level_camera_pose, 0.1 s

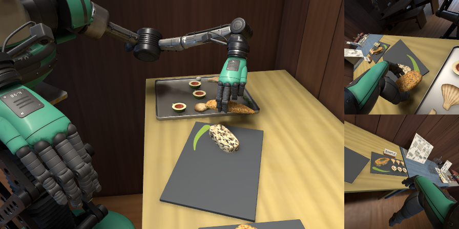R -170 278 311, 0 100 0, 85 0 -52, 96, tips 15 -12 123, 21 106 124, 4 106 125, -13 107 122, -28 104 102. L 144 425 764, 0 100 0, 36 0 93, 45, tips 15 -16 124, 24 -77 126, 6 -77 125, -10 -42 56, -22 -42 51. Base. Camera 504, -2 51 86, 100 4 0
R457569328500600500585500448096t500500500i500500500m500500500r500500500l500500500 L536606441500600500536500593045t500500500i500500500m500500500r500500500l500500500 B500500500

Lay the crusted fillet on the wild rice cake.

L535606434500600501561500580031t500488498i500504500m500507499l501501501
